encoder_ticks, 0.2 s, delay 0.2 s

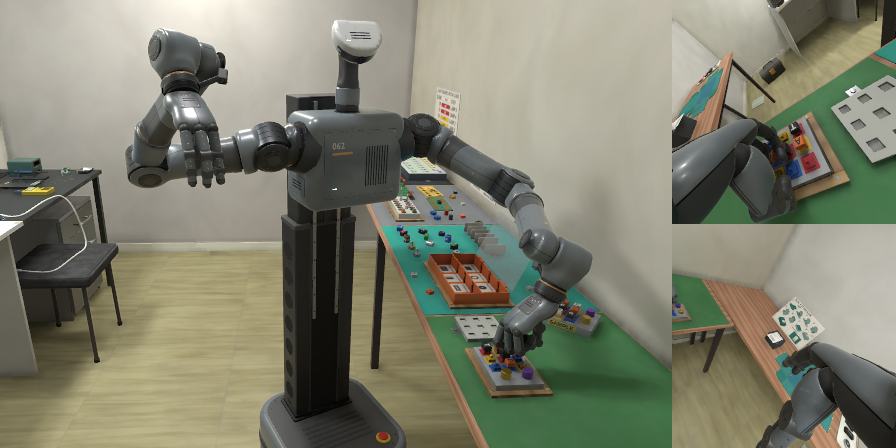R joints -30 76 76 128 98 -99 20, 351 -458 434, 0 0 -100, 100 0 0, 96, tips 17 -13 122, 29 106 123, 6 107 125, -18 107 121. L joints 56 40 -56 76 91 -73 -65, 610 120 42, 7 16 -98, 20 96 17, 8, tips 17 -28 108, 25 -62 108, 6 -44 75, -13 -40 66. Torso joints 682. Base. Camera 1211 -662 644, -83 45 -34, 47 88 2
1711,2909,2909,3505,3159,925,2279,96,17,-13,122,29,106,123,6,107,125,-18,107,121,2681,2502,1415,2912,3081,1218,1304,8,17,-28,108,25,-62,108,6,-44,75,-13,-40,66,682,0,0,2048

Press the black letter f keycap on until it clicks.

1710,2920,2900,3499,3156,933,2282,96,17,-13,122,29,106,124,6,107,125,-18,107,121,2674,2475,1404,2864,3072,1229,1278,9,17,-28,108,25,-64,109,6,-44,75,-13,-40,66,681,0,0,2048
